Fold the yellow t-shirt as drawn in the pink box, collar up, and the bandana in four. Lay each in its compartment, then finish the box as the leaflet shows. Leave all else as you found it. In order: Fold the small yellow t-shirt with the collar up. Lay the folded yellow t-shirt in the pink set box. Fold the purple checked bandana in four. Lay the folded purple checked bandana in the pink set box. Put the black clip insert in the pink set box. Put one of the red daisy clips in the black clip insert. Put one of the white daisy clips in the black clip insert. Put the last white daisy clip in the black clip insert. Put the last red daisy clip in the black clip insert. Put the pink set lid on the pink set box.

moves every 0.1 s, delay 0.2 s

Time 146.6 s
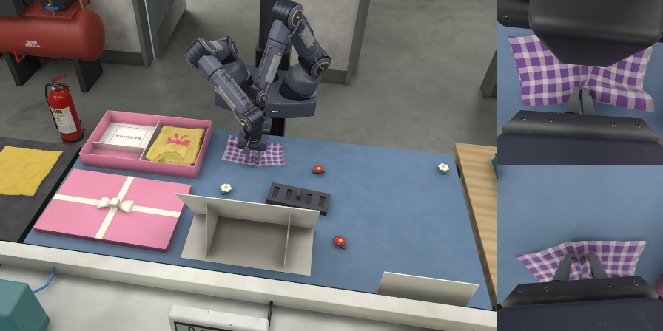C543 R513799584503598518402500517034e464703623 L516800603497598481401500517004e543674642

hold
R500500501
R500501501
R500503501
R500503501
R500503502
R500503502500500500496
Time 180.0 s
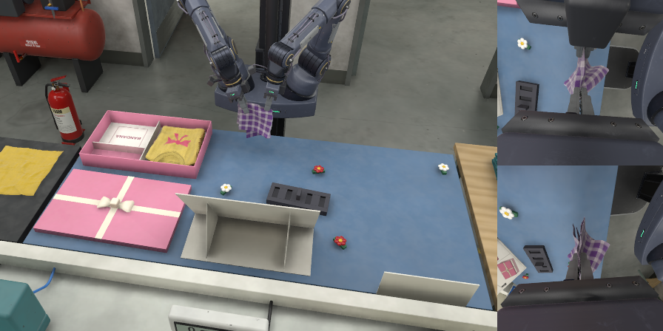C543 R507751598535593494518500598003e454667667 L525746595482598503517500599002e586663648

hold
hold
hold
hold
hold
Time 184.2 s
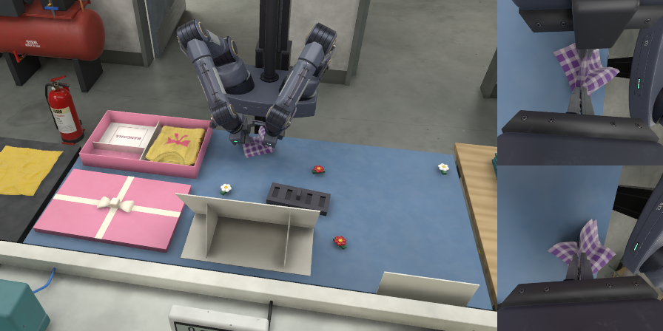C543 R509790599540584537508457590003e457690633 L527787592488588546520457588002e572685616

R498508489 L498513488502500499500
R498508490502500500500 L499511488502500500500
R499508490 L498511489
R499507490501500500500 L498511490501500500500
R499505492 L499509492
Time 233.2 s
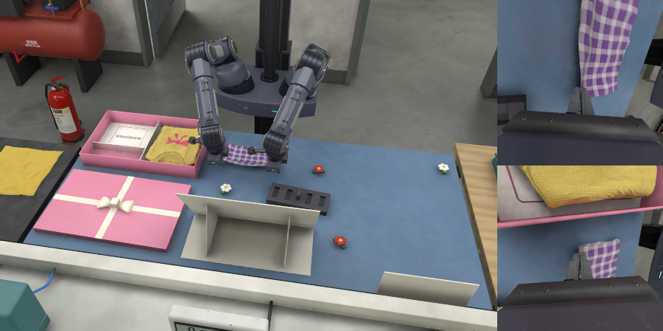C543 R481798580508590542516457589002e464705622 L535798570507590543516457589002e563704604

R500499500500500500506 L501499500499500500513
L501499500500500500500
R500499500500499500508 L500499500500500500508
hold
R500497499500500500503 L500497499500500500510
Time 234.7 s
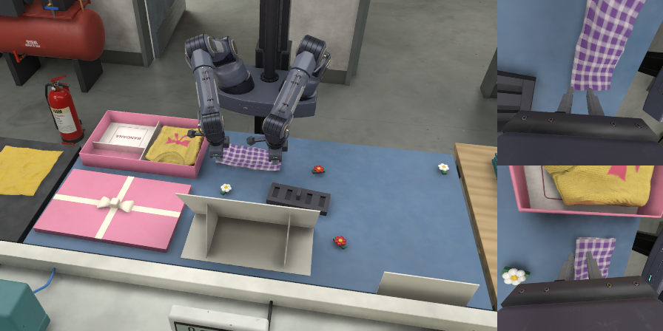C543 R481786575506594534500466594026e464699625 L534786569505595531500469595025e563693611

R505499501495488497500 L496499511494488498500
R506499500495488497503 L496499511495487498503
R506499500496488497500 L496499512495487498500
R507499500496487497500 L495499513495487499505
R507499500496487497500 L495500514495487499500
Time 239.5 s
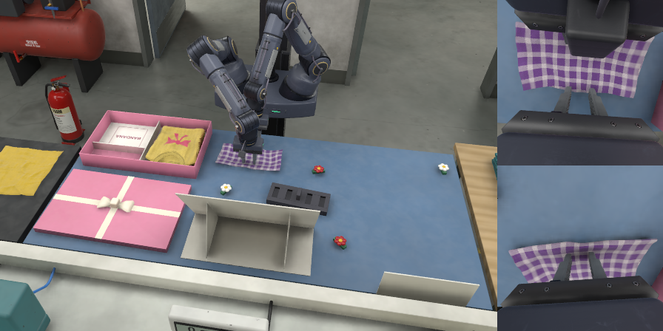C543 R509799579503598517401500517033e467701623 L513794600497598483401500517033e539673650

R500502501
R500502500
R500501499
R500501497
R500501497
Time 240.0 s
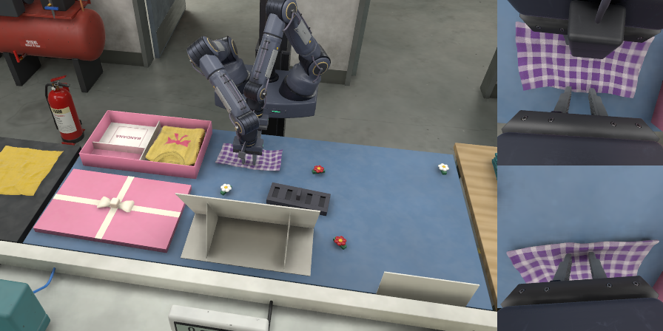C543 R509800579503598517401500517033e467702623 L513794600497598483401500517033e539673650

R500502496
R500502496
R499502496
R499501497
hold
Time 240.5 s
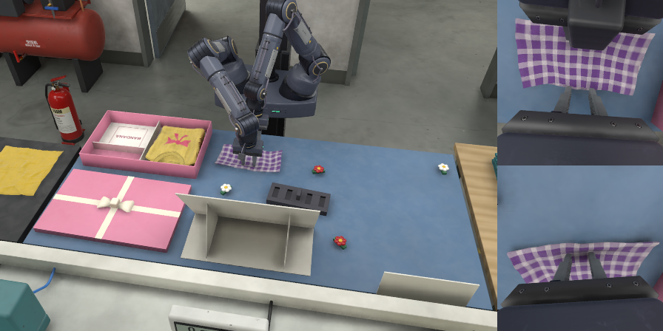C543 R509800577503598517401500517033e467703622 L513794600497598483401500517033e539673650

R500501499
hold
hold
hold
R500499501 L500500500499500500500
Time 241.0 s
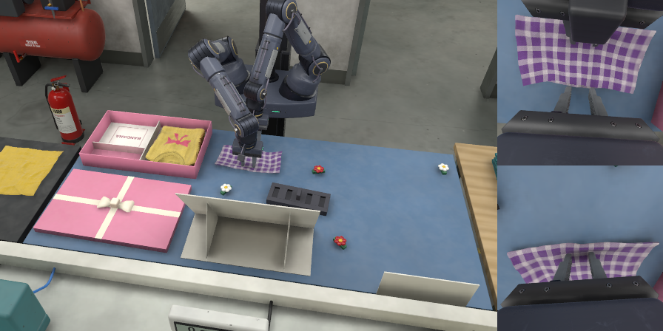C543 R508800576503598517401500517033e467704622 L513794600497598483401500517033e539673650

R500496501 L500501499
R500493500499500500500 L499503498499500500500
R500492499498500500500 L499503497499500500500
R499493494496500500500 L499503496498500500500
R499495490496500501500 L499503496
R499498490496500501500 L499504496
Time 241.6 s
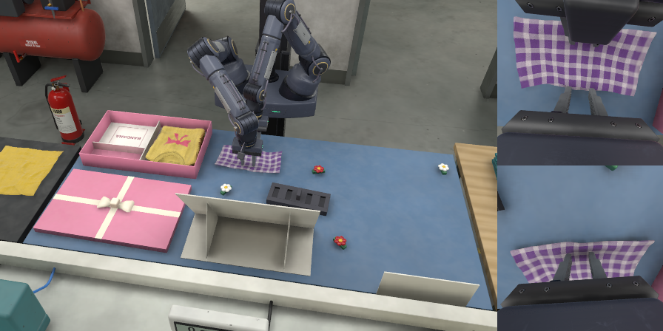C543 R508798575503599515401500517033e467703622 L512796599497598481401500517033e537674650

R499501492497500501500 L499505497
R499504496 L500505498
R500505499499500500500 L500505499
hold
hold
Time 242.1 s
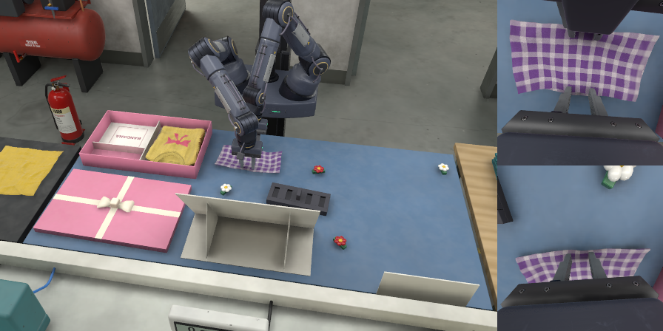C543 R508799571502599511401500517033e468703622 L512798597497598480401500517033e536676648

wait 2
R500501500 L501500502
R500502499 L501501503
R500503500 L501502503
R501503501 L500503502
R501503501 L500503501
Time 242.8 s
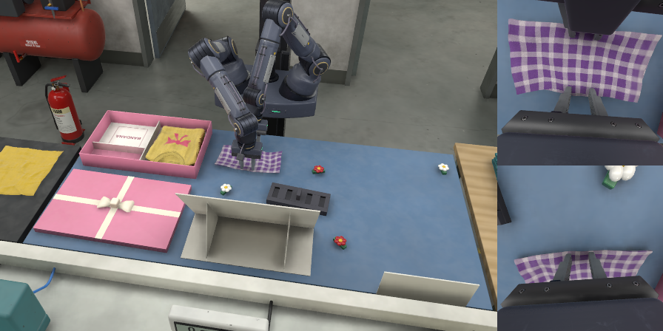C543 R507800571502599510401500517033e468703622 L512799597497598480401500517033e535676647

R500503501 L500502500
R500503501 L500502500
R500503501500500500496 L500502500500500501495
hold
L501502500
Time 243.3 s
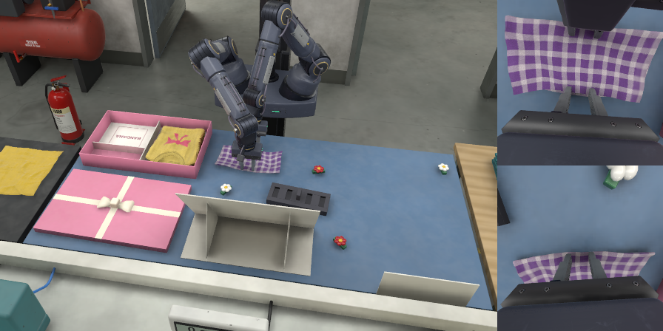C543 R508801571502599510401500517033e468704622 L512800597497598480401500517033e534677647

hold
R500502502
hold
R500502501500500500495 L501502501500500499497
hold
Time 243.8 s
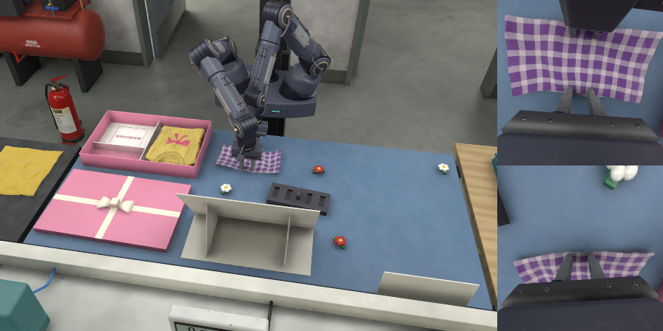C543 R507801571502600510402500517029e468704622 L512801597496598481401499517028e535677646

R500502501500500500497 L501501501499500500495
hold
R500502502501500500494 L501502501500500500496
hold
R501502502500500500497 L501502501500500499495
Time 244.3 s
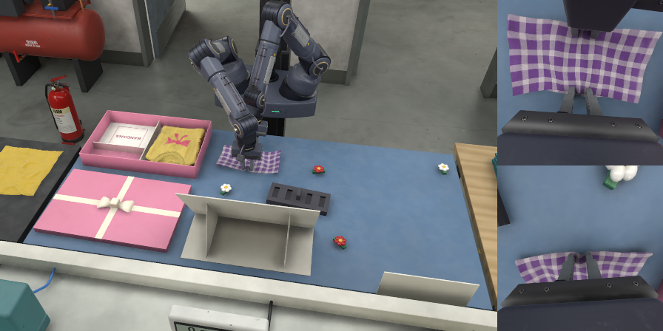C543 R507801571502600509402500517022e468704622 L512800597496598480401499517021e535677646

hold
R500503501500500500493 L502502501500500499494
R500502501501500500493 L502502501500500500494
hold
R500502501500500500495 L501502501500500499495
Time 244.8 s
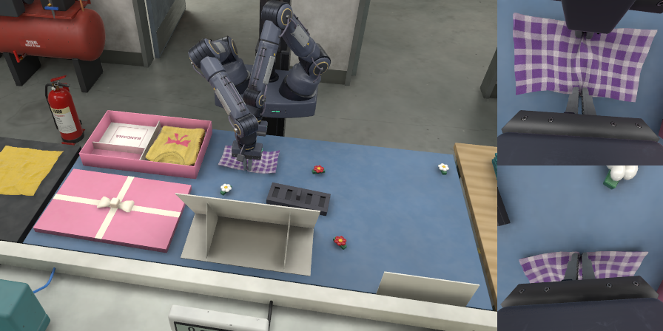C543 R508801571502600509402501517004e468704622 L512800597496598480401500517004e535677647

hold
hold
L502502501501500500500
R500503501
hold
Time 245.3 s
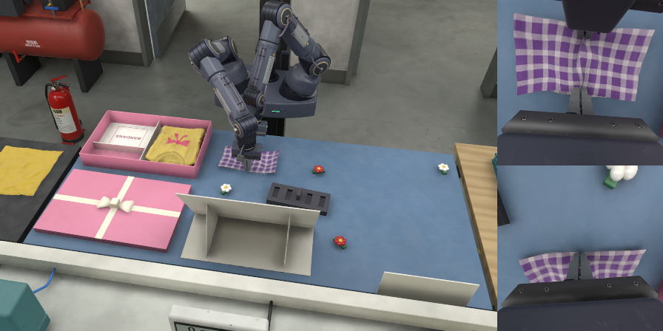C543 R507801571502600510402501517002e468704622 L512800597497598480401500517002e534677647

L501502502
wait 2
R500499501 L501498502
R500494501 L501494502
R501488501 L501487501
R501482501500499501500 L501482501
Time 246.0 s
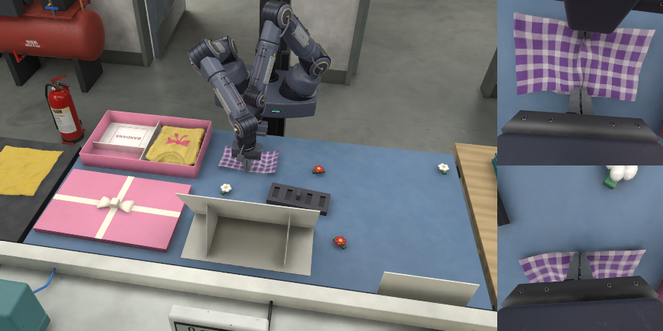C543 R507801571502599510402501517002e468704622 L512800597496598480401500517002e535677647

R501479501 L501480501
R501478501 L501479501
R500479501 L500479501
R500479501 L500479501
R500478501 L500478501
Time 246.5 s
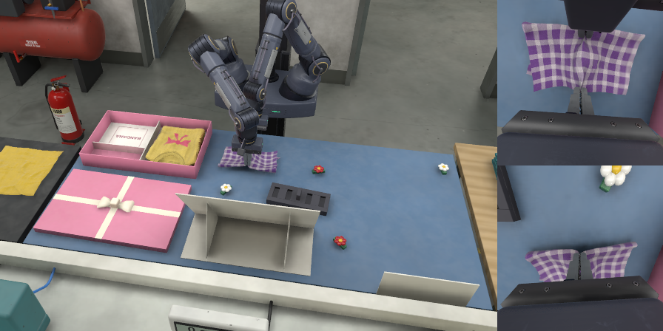C543 R508792571501599510401500517002e468700624 L512792597496598480401500517002e539673651

R500478501 L501479501501500499500
R501479501 L500479501
R501479501 L500479500
R501479501 L501479500501500500500
R500478501 L501479501
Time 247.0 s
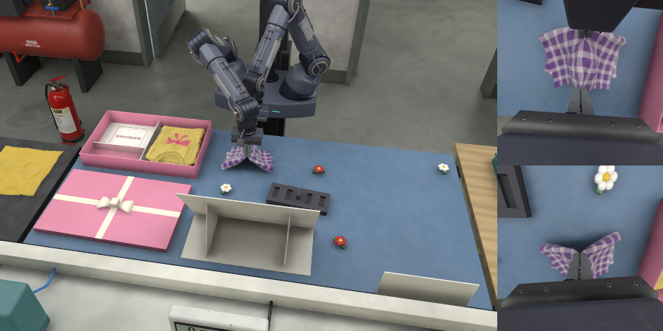C543 R507782571501600510401500517002e467695627 L512781597497598481401500517002e544668655

R500478501 L500479501501500500500
R500479501 L500479501501500500500
R500479501 L501479501502500499500
R500479501499500500500 L501479501502500499500
R501478501 L500479501502500500500
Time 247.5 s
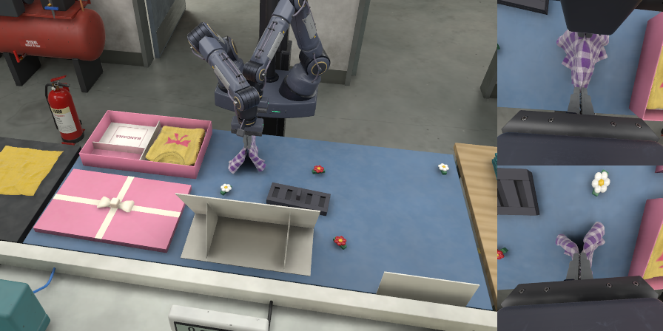C543 R508771571501599510401500517002e467691630 L512771597497599483401500517002e550665659

R501478501 L500478501502500500500
R501478501 L501478501
R500480501 L500479501502500499500
R500480501 L500480501502500500500
R500481501499500500500 L500481501502500500500
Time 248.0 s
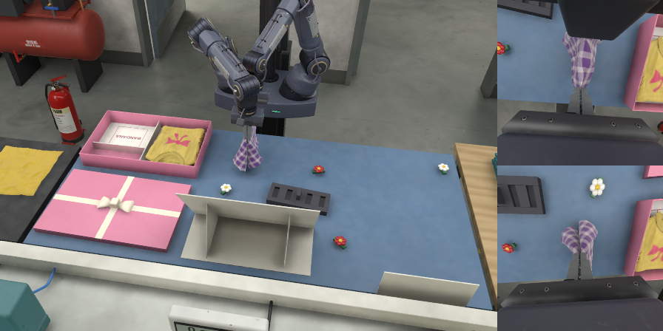C543 R508760571502600509401500517002e468688632 L512760597498599487401500517002e554663660

R500484502 L501484501502500500500
R501488501 L500488501
R501494501 L500494501
hold
hold
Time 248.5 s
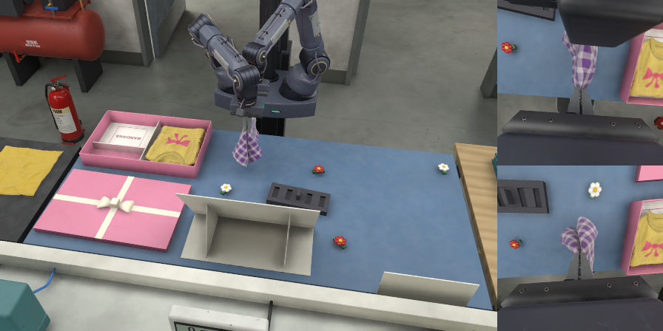C543 R507752571502600508401500517002e468685634 L512751597498599490401500517002e557662661

hold
hold
hold
hold
R500499501
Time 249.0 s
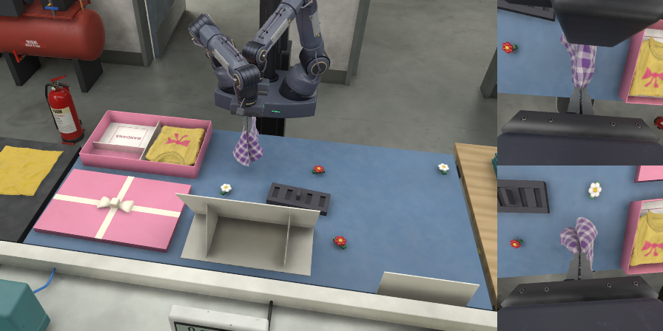C543 R508751571502600508401500517002e468685634 L512751597498599490401500517002e558662661

hold
hold
hold
hold
hold
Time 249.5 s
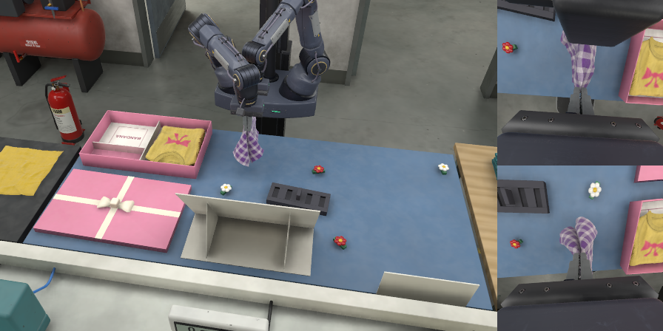C543 R508751571502600508401500517002e468685634 L512751597498599490401500517002e557662661

hold
hold
hold
hold
hold
R500499500498500501500 L500501499498500500500
